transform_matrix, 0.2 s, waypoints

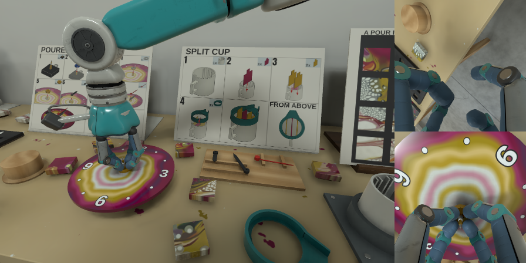R 492 -100 924, -1 0 -100, 61 -79 -1, 11, tips 0 -11 121, 14 0 121, 0 13 122, -13 0 122. L 481 203 1005, 50 -9 -86, -74 -57 -36, 32, tips 0 26 122, 19 0 91, 0 -20 123, -19 0 91. Base. Head -34 27. Camera 153 -51 1151, 74 -49 -45, -55 -83 0
right matrix: 0.794 0.608 -0.015 0.492 0.608 -0.794 -0.004 -0.100 -0.014 -0.006 -1.000 0.924; gripper: 0.011; thumb: 0.000 -0.011 0.121; index: 0.014 0.000 0.121; middle: 0.000 0.013 0.122; ring: -0.013 0.000 0.122
left matrix: 0.461 -0.736 0.496 0.481 -0.815 -0.572 -0.090 0.203 0.350 -0.363 -0.864 1.005; gripper: 0.032; thumb: 0.000 0.026 0.122; index: 0.019 0.000 0.091; middle: 0.000 -0.020 0.123; ring: -0.019 0.000 0.091
base: 0.000 0.000 0.000
head: -0.585 0.471

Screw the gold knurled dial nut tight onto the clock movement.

right matrix: 0.794 0.608 -0.015 0.492 0.608 -0.794 -0.004 -0.099 -0.015 -0.006 -1.000 0.923; gripper: 0.000; thumb: 0.000 -0.015 0.121; index: 0.014 0.000 0.120; middle: 0.000 0.013 0.120; ring: -0.014 0.000 0.120
left matrix: 0.461 -0.735 0.496 0.481 -0.815 -0.572 -0.090 0.203 0.350 -0.363 -0.864 1.005; thumb: 0.000 0.025 0.122; index: 0.020 0.000 0.091; middle: 0.000 -0.020 0.122; ring: -0.020 0.000 0.091
head: -0.584 0.471
